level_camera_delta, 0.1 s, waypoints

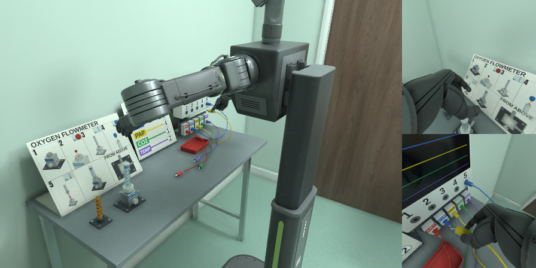R 74 548 1596, -63 76 -15, 21 35 91, 4, tips 13 27 104, 13 50 105, 5 38 53, -9 35 47, -18 35 43. L -268 424 1003, -30 77 57, 88 0 47, 21, tips 13 -16 104, 13 -63 106, 5 -36 62, -8 -34 55, -18 -33 50. Base. Camera 736, 1 40 92, 100 -1 0

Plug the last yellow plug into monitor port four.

R505500592491534497496t502515495i502486495m500500500r500500500l501499500 L500500500500500500501t500501500i500500499m500499500r500500500l500500500 B500500501
